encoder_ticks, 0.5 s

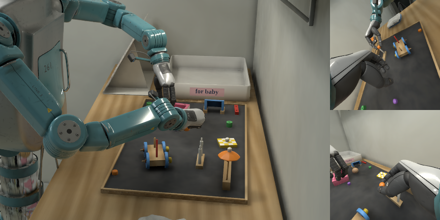R joints 47 17 -51 79 71 -40 18, 532 49 126, -21 69 -70, 91 40 13, 6, tips 16 31 124, 16 60 126, 7 44 66. L joints 66 64 -77 116 74 -46 -4, 440 207 133, 0 0 -100, -57 82 0, 27, tips 15 -26 125, 24 -67 125, 6 -68 126. Torso joints 328. Base. Camera 659 -1489 791, -12 92 -37, 99 13 1
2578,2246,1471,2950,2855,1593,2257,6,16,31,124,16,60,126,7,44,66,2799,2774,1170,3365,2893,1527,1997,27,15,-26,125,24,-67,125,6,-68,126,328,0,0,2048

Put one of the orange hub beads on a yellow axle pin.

2538,2322,1445,3092,2801,1653,2124,0,16,35,123,17,55,125,7,44,66,2799,2774,1170,3366,2893,1527,1997,27,15,-26,125,24,-68,125,6,-68,125,328,0,0,2048
